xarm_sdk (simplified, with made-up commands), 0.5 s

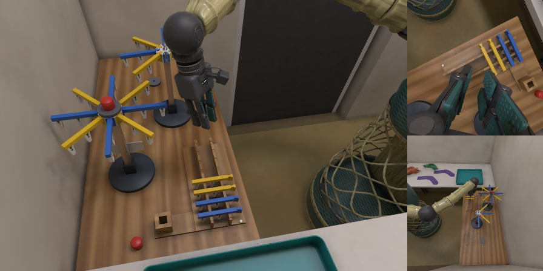R 864 -161 967, -13 19 -97, 82 57 0, 21. Base. Camera 1056 314 1497, -24 -60 -76, -93 37 0
arm.set_servo_cartesian([864.3, -161.4, 966.8, -179.8, -13.2, 124.5])
arm.set_gripper_position(160)
base.move(0.0, 0.0, 0.0)

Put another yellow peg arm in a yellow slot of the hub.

arm.set_servo_cartesian([854.6, -92.5, 855.4, -179.8, -2.3, 161.8])
